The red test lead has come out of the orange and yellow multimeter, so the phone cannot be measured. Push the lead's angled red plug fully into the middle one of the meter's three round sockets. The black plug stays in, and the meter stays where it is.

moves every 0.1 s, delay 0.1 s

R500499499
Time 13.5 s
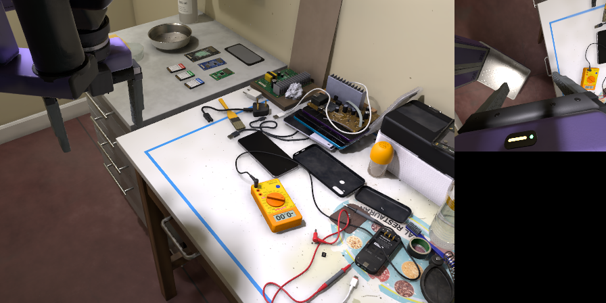C542 R450608378492600505584504555110e372559368

R503500499500500497500e496497497
R508501500500499493500e492495494
R514502501501498489500e488501492
R519503501501497484500e486516491
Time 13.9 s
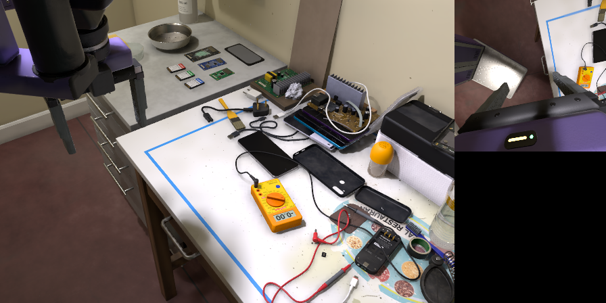C542 R453609379501600506583496556110e369558366

R523505501500497482500e486530490
R525505501500497481500e490534490
R526506501500497481500e494543490
R527506500499497482500e496547490
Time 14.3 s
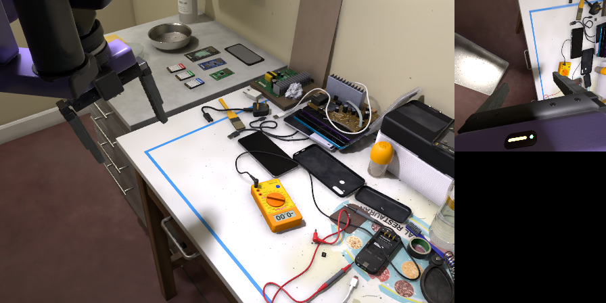C542 R464612380528596506576474560110e365573362

R529507499499497482500
R530508499499496482494
R532509498498496481500
R534510497498496481483
